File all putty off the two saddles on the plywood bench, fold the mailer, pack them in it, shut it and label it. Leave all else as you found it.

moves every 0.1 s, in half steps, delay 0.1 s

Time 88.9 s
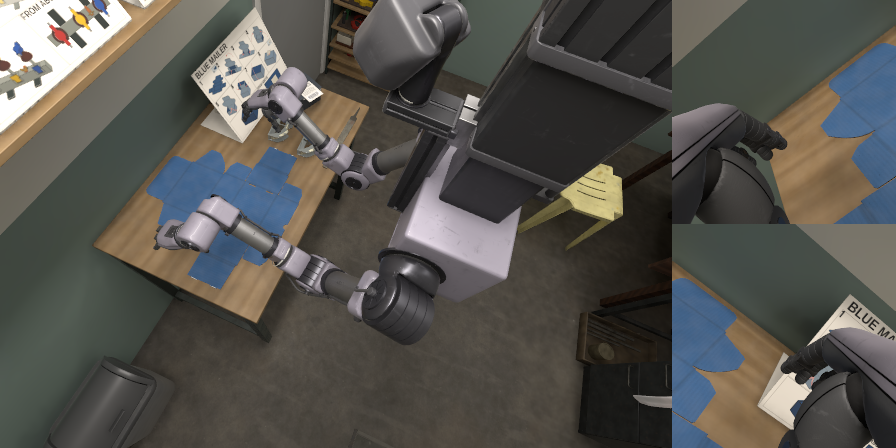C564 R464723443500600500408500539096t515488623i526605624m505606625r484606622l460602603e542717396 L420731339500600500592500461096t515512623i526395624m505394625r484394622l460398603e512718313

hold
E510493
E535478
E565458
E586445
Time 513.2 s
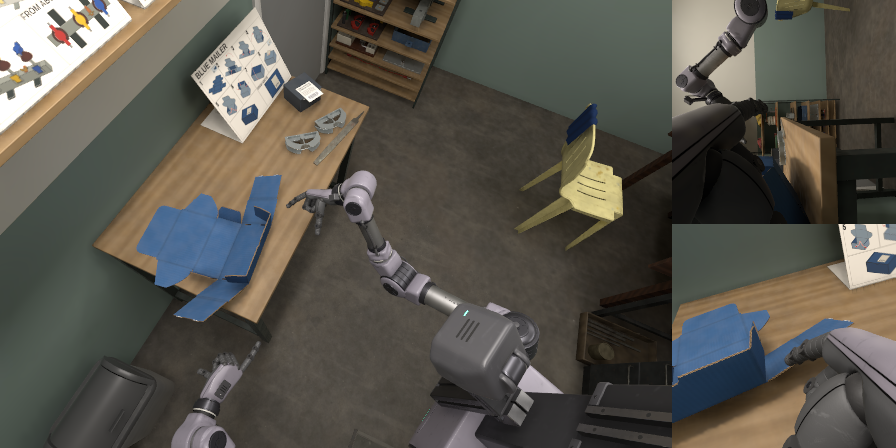C564 R502738364458572445438521575079t512482621i527614621m505538571r489536562l473535556e577750322 L450764266466557575418521447096t513530614i530357597m505460564r489463559l473464555e500764166

Rm500557535r495564546l488561544
Rt501502501m500537509r496552517l487565520
Rm500519500r498524500l492540498
Rr499514498l497512495
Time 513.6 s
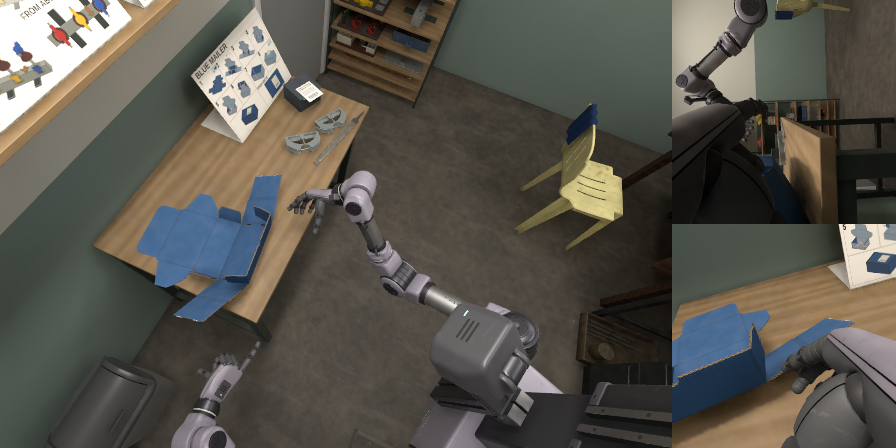C564 R502738364458572445438521575096t514488623i526606624m505596626r485592624l464586610e577750322 L450764266466557575418521447096t513530614i530357597m505460564r489463559l473464555e500764166

Rl499506497
Rl499504498
Lt500498502i499505506m500501505
Rl500501499 Lt501493504i499512512m500500522r501503514l501503505
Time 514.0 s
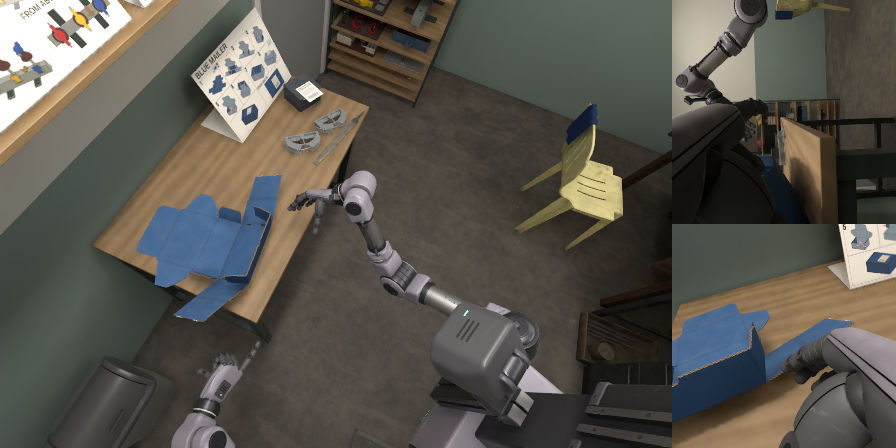C564 R502738364458572445438521575096t515488623i526606624m505606626r484606622l460601604e577750322 L450764266466557575418521447096t513530614i530357597m505460564r489463559l473464555e500764166

Lt502487507i497527522m500474553r500490545l501502527
Rl500501500 Lt502486506i497527519m500441554r497453561l497479550
Rl500499501 Lt502489505i498519512m500443535r495436546l488439544
Li499514507m500463509r496448517l487436521
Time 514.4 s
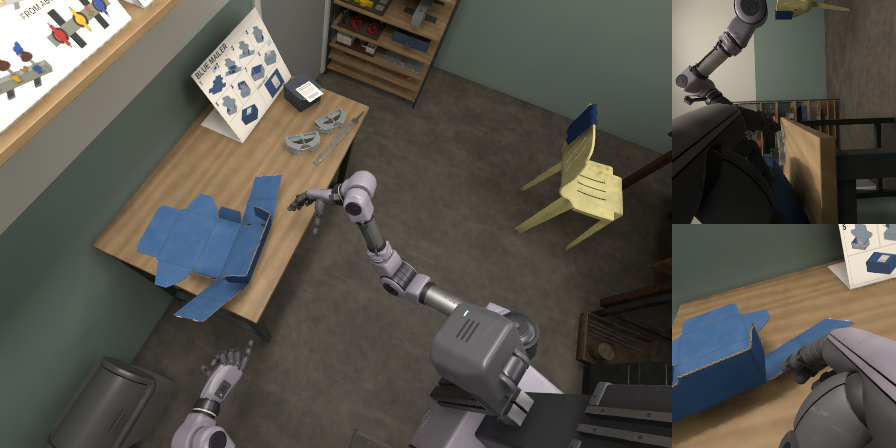C564 R502738364458572445438521575096t515488623i526606624m505607626r484606622l460602603e577750322 L450764266466557575418521447094t514518621i527381618m505438617r489453605l474465585e500764166

Rl500500501 Lm500481500r498476500l491456497
Lr499486498
Ll499494497
Rt500497499i500504498m500502499
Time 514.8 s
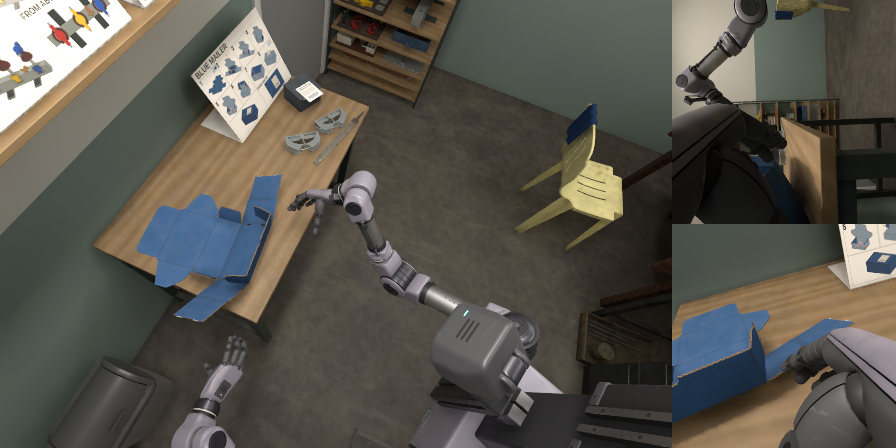C564 R502738364458572445438521575096t515488623i526606624m505607626r484606622l461601604e577750322 L450764266466557575418521447096t515513623i526394624m505395626r484399622l461401605e500764166

Rt500489495i501514493m500509495r499506497l499504498
Rt500481490i502521486m500514491r499514491l498509494
Rt501480487i502518486m500519486r498522485l496516487
Rt501486489i502513487m500518485r498520484l496517485
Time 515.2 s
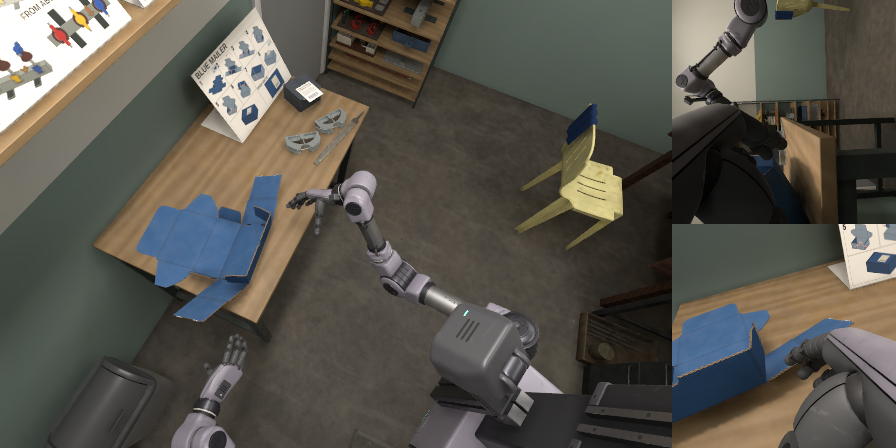C564 R502738364458572445438521575096t515477618i527619618m505615621r483612618l460605602e577750322 L450764266466557575418521447096t515513623i526395624m505393625r484394622l460398603e500764166

Rt500492493l497515484
Rm500506494r499506494
hold
Rm500495507r501495506l500498502
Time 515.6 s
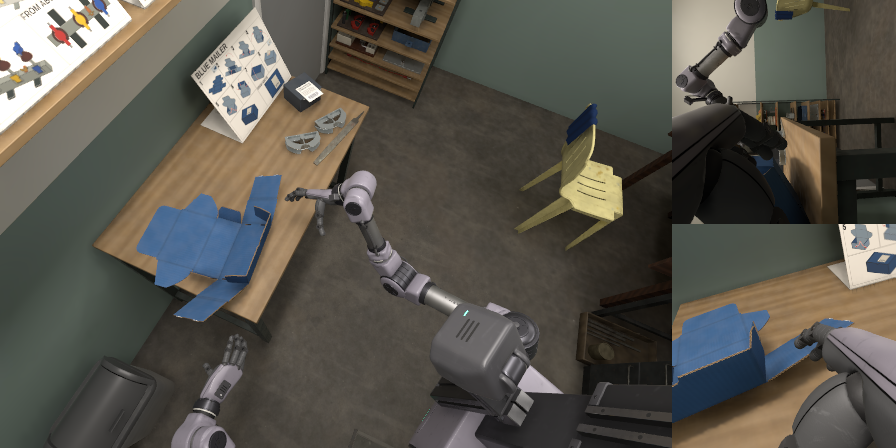C564 R502738364458572445438521575096t515463607i529632605m505632606r481632603l456622585e577750322 L450764266466557575418521447096t515513623i526395624m505393625r484394622l460398603e500764166

Rt500499499m500495507r501495507l502490511
Rm500490507r502485509l502491509
Rm500486506r502484508l502491508
Rm500492507r502484507l503488509
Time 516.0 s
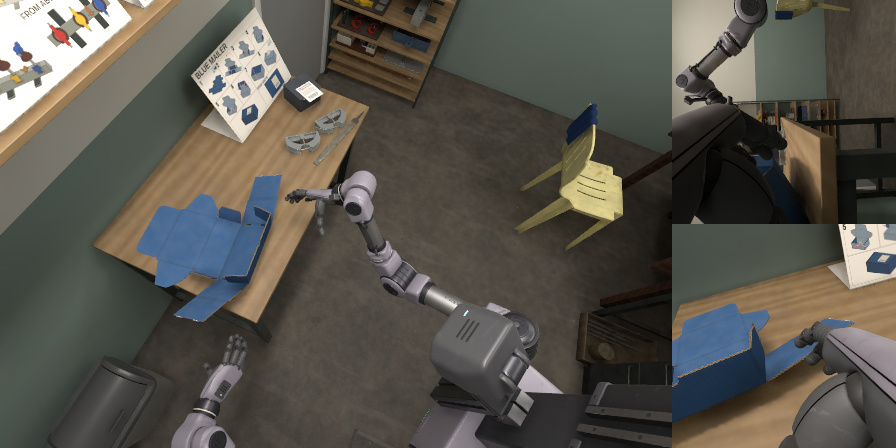C564 R502738364458572445438521575096t515462607i529632605m505627613r482626610l458613595e577750322 L450764266466557575418521447096t515513623i526395624m505393625r484394622l460398603e500764166

Rm500484504r502484505l503487508
Rm500483504r502483504l503487507
Rm500483503r502483503l503486506
Rm500483501r502483501l503486505
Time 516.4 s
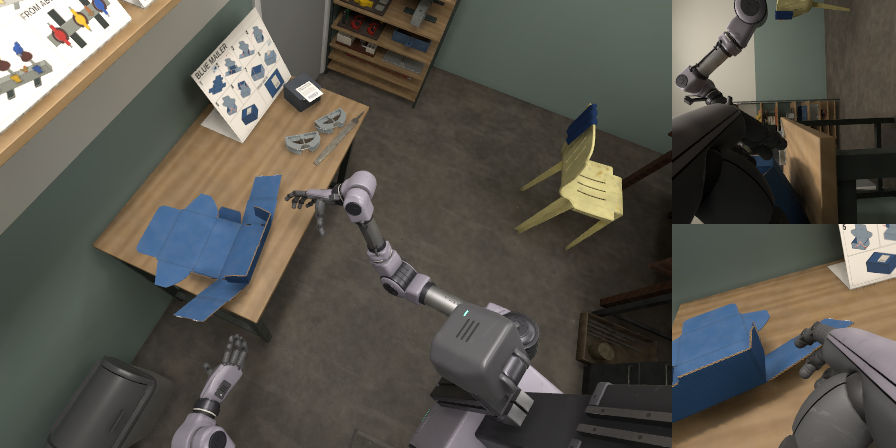C564 R502738364458572445438521575096t515462607i529632605m505608619r484603617l462596606e577750322 L450764266466557575418521447096t515513623i526395624m505393625r484394622l460398603e500764166

Rm500483500r501483500l503485504
Rm500484499r501484499l503485503
Rm500484498r501484498l503485501
Rm500485497r501485497l503485500
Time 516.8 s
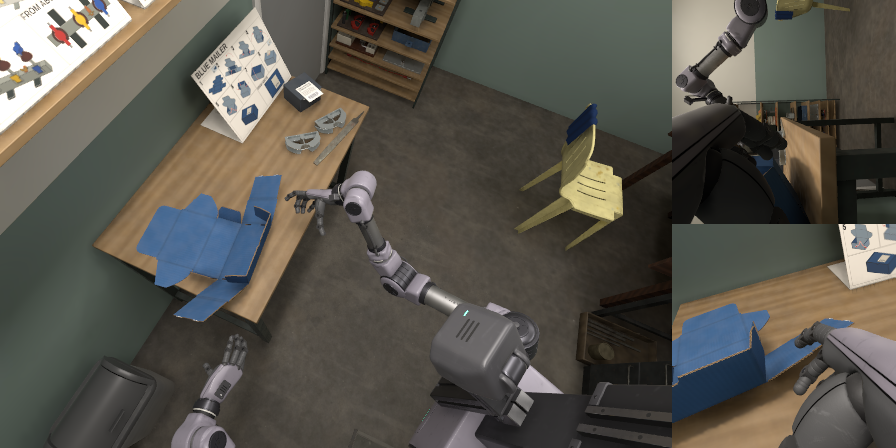C564 R502738364458572445438521575096t515462607i529632605m505586620r486581618l466577612e577750322 L450764266466557575418521447096t515513623i526395624m505393625r484394622l460398603e500764166

R500498500497502500500m500485496r501485496l503485499 L501498501500498497500t500498501i500501501m500502500r500502500l500501501
R494492505489510499500m500486495r501486494l503485498 L504486510498492489500t500495501i500505501m500505500r500505500l501504502
R488486511482518501500m500486494r501486494l503485497 L506474522495484477500t500492501i499508501m500509500r501508500l501506503
R487482512476522500500m500487493r501487493l503486496 L507468529496480471500t500489501i499509500m500510500r501510500l501507503
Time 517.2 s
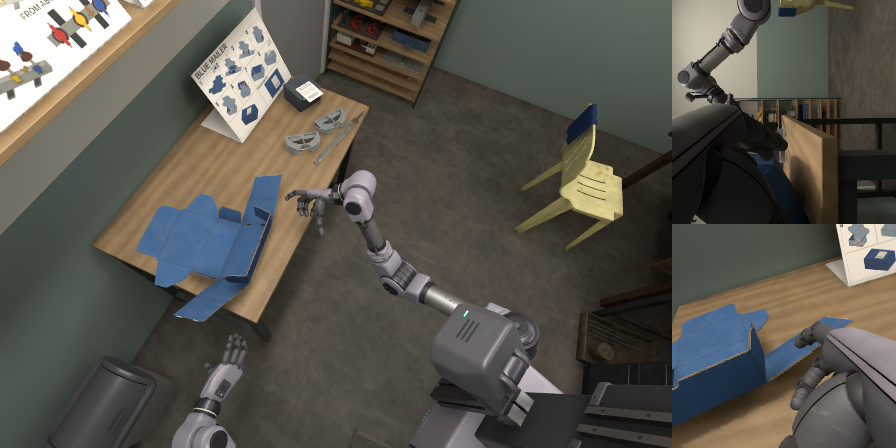C564 R501737364456570444440524577096t515462607i529632605m505567616r488562613l470558611e577749322 L450763267467559574420524445096t515511623i526398625m505396625r484396622l461400604e500764167

R487480512474524502500m500488492r501488492l503486495 L508466530496478471500t500488501i500505499m500511500r501510500l501506503
R487482509474524502500m500489491r501489491l502489495 L510466529496478471500i500503498m500511500r501510500l501506503
R487484509476524500500m500490491r501489490l502492496 L510466529496480471500i500504499m500511500r501510500l502507502
R487484509475522499500m500491490r501490490l501496497 L510464532497480473500t499498498i499507499m500511500r501511500l502509502
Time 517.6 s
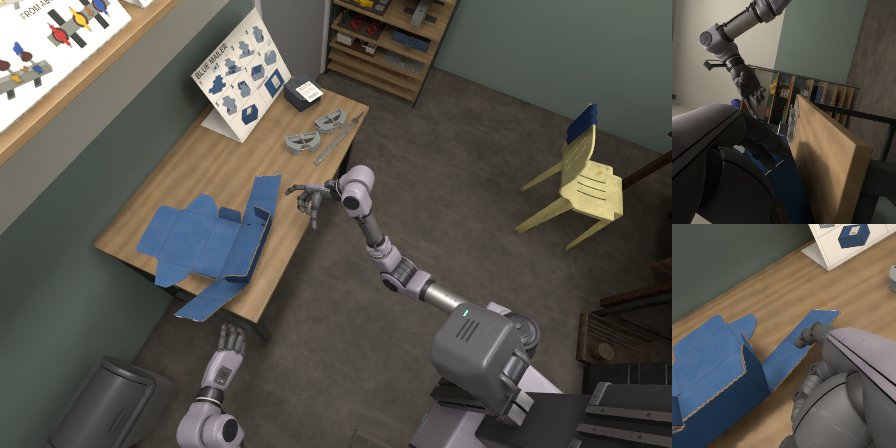C564 R498733366445559440454539580096t515462607i529632605m505551606r489546603l473540606e576746324 L452756273469568566437538432073t516497626i525408626m505409625r485409622l462408608e500767175

R485482511473522500500m500491490r501491489l501497497 L508464533497478473500t499495499i499510500m500505500r500505500l501507501
R487482512476524500500m500492489r500492489 L508466530496480471500t500492500i500505500m500504500r500505500l501505500
R487482509476524500500m500493489r500493489l501497497 L507466529497480470500t500496500i500505500m500502500l501504500
R485484508474524502500m500494489r500494488l501497497 L506466530497478473500t500496500i500503500
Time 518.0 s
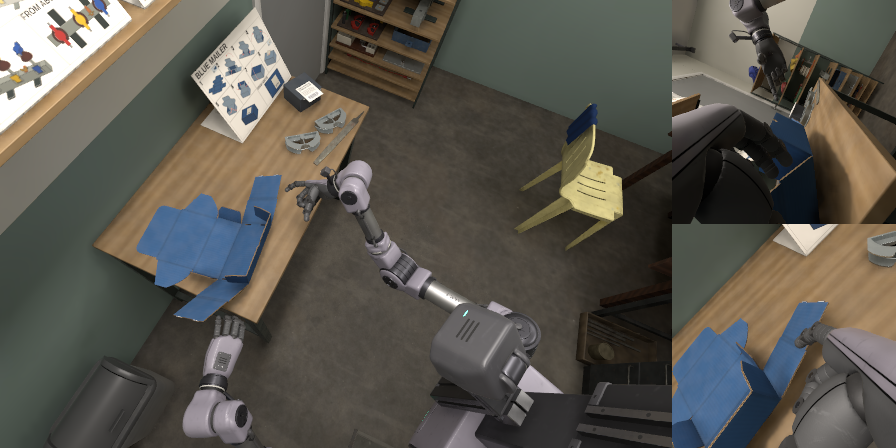C564 R494728368435547441468554578096t515462607i529632605m505539593r490533590l474534602e575742325 L454749280475576560458547423058t515492624i524417625m505419625r486418622l465418610e500769187

R485482508474524502500m500495489r500495488l501497497 L506466530496478471500t500496500i500503500
R487482509475522499500m500496489r500497489l500498497 L506466530496478471500t500495500i500502500m500502500
R485482508475522499500m500499491r500500492l500498497 L504466529497478473500t501485498i499508499m500505499
R485482508474524502500m500501493r500501494l500498497 L506466527497478473500t500499500i500501500m500501500
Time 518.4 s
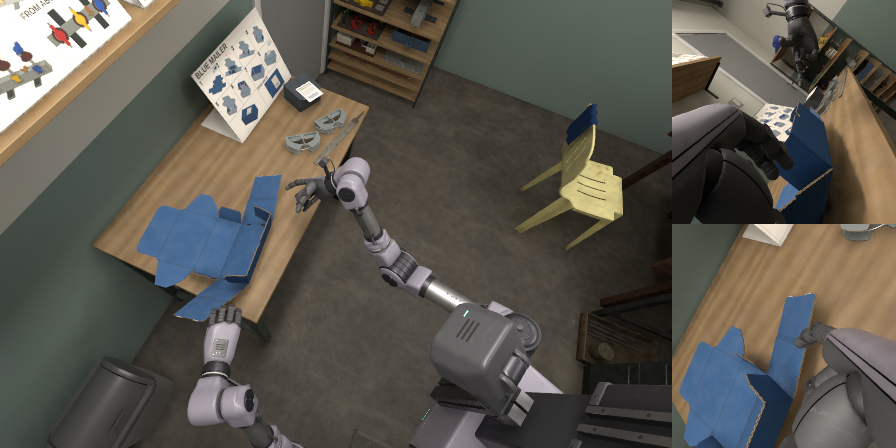C564 R491724370425536445481569570096t515462607i529632605m505532578r490527575l475531598e574738326 L456742286484583554482551416051t515486625i523420625m505421625r486420622l465420610e500769201

R487484506476524500500m500502495r500502496l500498496 L506468527496480471500i500498500m500498500
R487482506476524500500m500503496r500503496 L506468527496480471500
R485482508476522500500m500503496r500503496l500498496 L506468527496478471500
R491490505484512501500m500503497r500503496l500498496 L509468527496478471500
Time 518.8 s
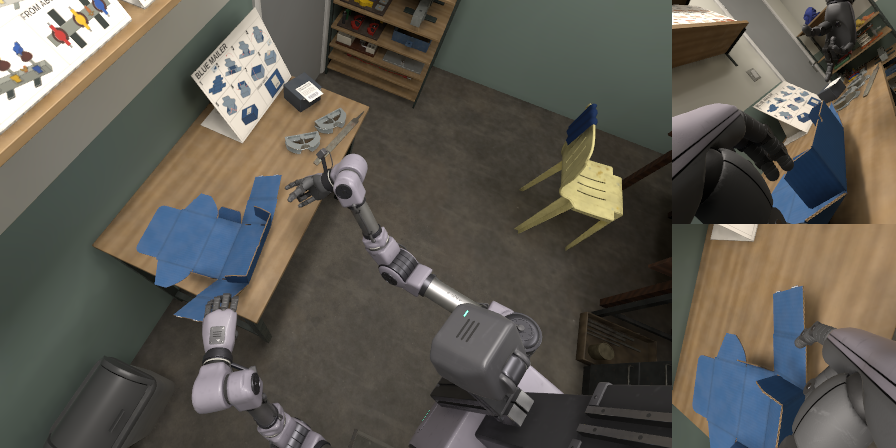C564 R487720372415525454493581558096t515462607i529632605m505534570r490529568l476528593e573734326 L457734292494586550507550414048t515485624i523421625m505421625r486420622l465420610e501766215

Rm500503497r500503496l500498496 L509468527496480471500
Rm500503497r500503497l500499496 L509470527494480473500
Rm500503497r500503497l500499496 L510468526494480473500
Rr500504497l500499496 L509468527496480471500
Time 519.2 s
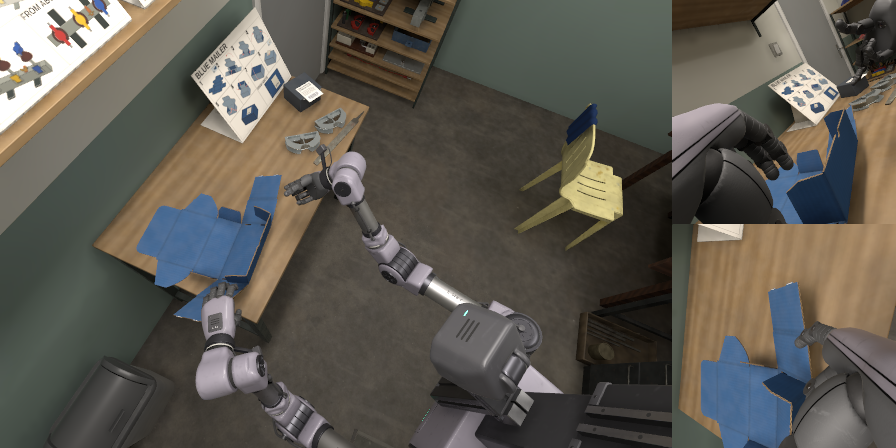C564 R486718373413522457496585553096t515462607i529632605m505538566r489533562l476526588e572733326 L460728298506588547531543415049t515485624i523421625m505420625r486420622l465420610e503761228

Rr500504497l500499496 L509468527496480471500
Rl500499496 L510470526496480471500
Rl500500496 L509468527494480473500
Rl500500496 L509468527494480473500
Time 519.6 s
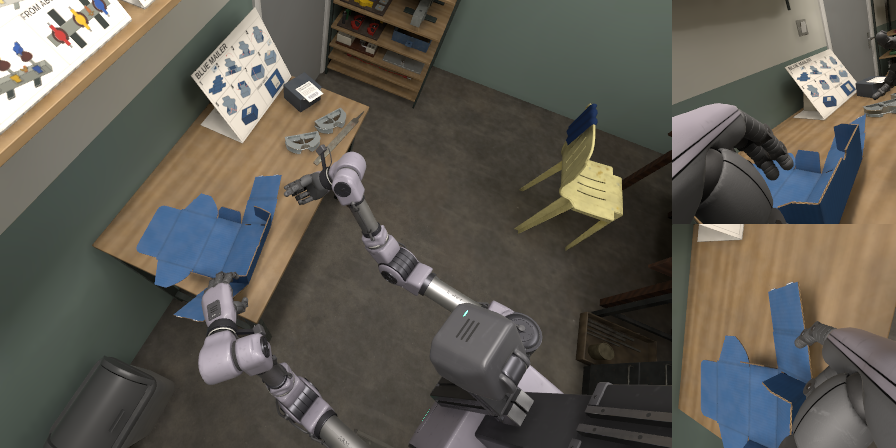C564 R486719373413522457495585553096t515462607i529632605m505540564r489538559l476525583e572733326 L462721304519587546552531421049t515485624i523421625m505420625r486420622l465420610e505754239

Rl500500496 L507468529497480473500
Rl500500496 L504468529497478473500
Rl500500496 L502472526496480474500
Rl500500496 L501482516498488486500
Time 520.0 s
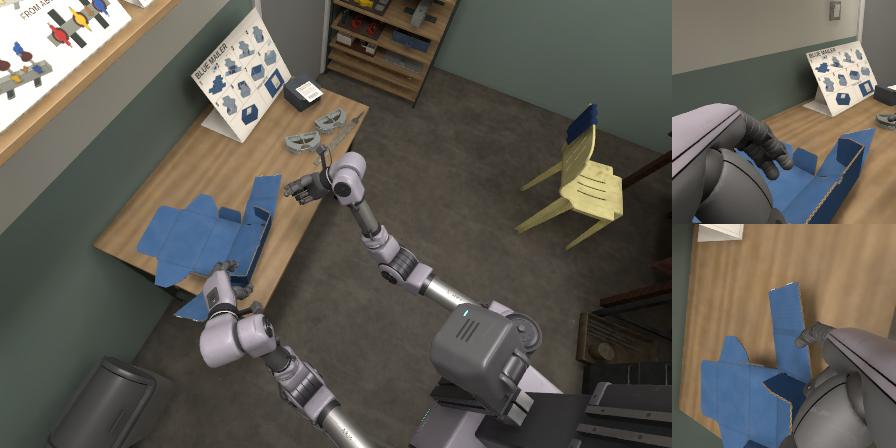C564 R486719373413522457495585553096t515462607i529632605m505540564r489538559l476525577e572733326 L464713310530583547570515430049t515485624i523421625m505420625r486420622l465420610e506745248

Rl500501496
Rl500501496
Rl500501496 L500502500500500500500
Rl500501496
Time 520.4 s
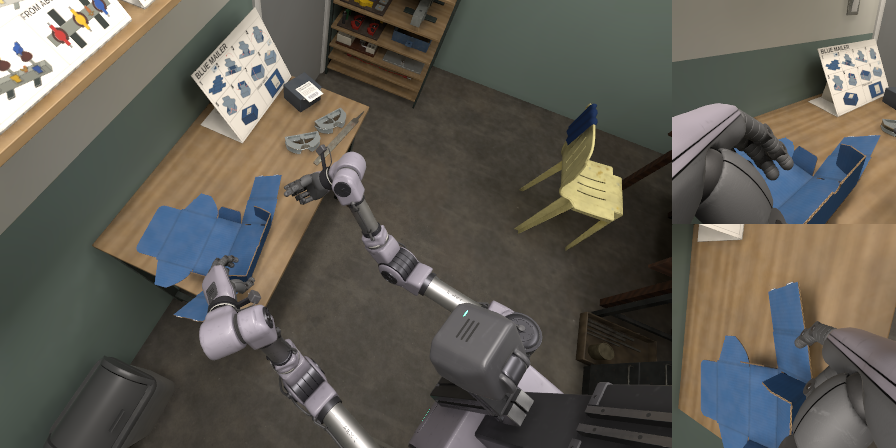C564 R486719373413522457495585553096t515462607i529632605m505540564r489538559l476526572e572733326 L464711312533582548574509433049t515485624i523421625m505420625r486420622l465420610e507741250

Rl500501496 B501494505
Rl500501496 B504485512
Rl500502496 L503500503 B507474521
Rl500502497 B510464529
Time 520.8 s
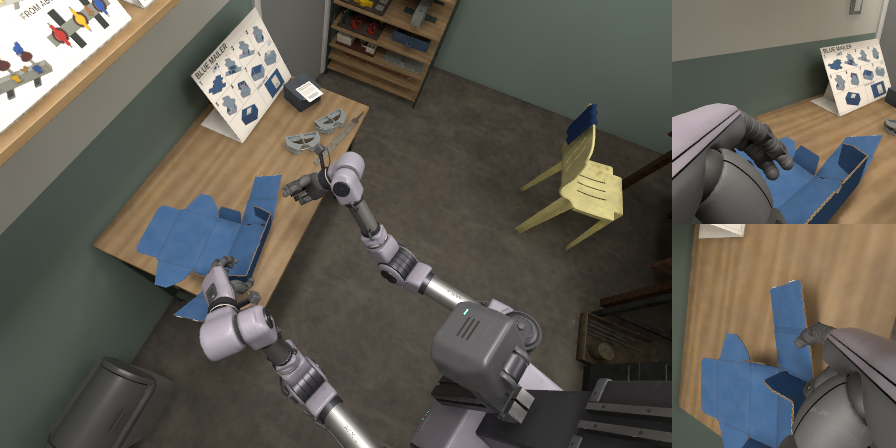C564 R485719373413522455494585552096t515462607i529632605m505540564r489538559l475527567e572733328 L464711311532582548575509435049t515485624i523421625m505420625r486420622l465420610e508741251

Rl499502497 B512455537
Rl499502497 B514449542
Rl499502497 B516443548
Rl499502497 B517440549
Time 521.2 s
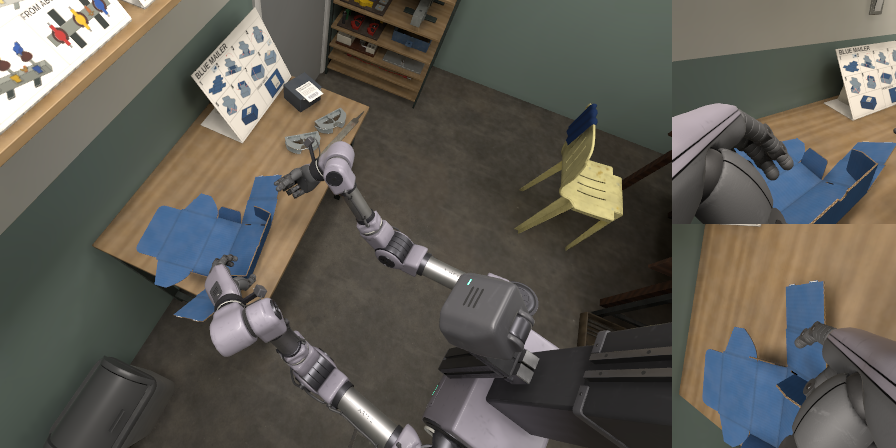C564 R478719377419522446489585552096t515462607i529632605m505540564r489538559l475529562e570733341 L464711313526582551582509443049t515485624i523421625m505420625r486420622l465420610e514742257

Rl499502497 B518438551
R499500498l499502497 B518437553
Rl499503497 B517441549
Rl499503497 B516443547
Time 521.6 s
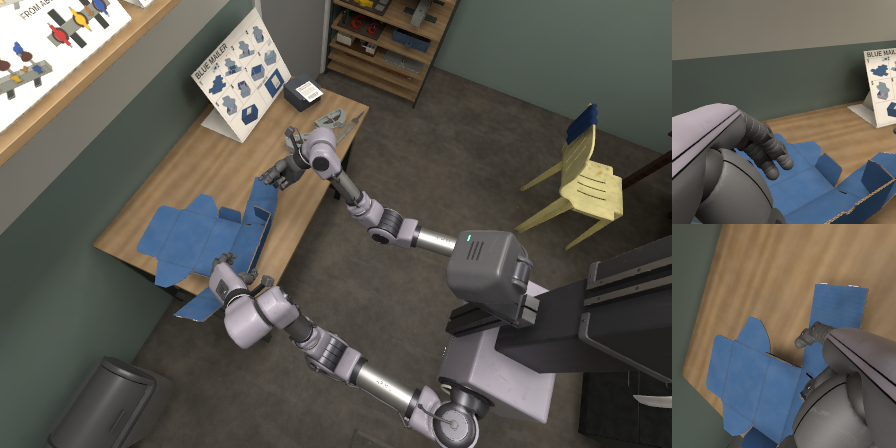C564 R468718381428522434481585549096t515462607i529632605m505540564r489538559l474532558e564733360 L464711316518581555590509457049t515485624i523421625m505420625r486420622l465420610e522742268

Rl499503497 B514448543
B512456537
B510464530
B507473522
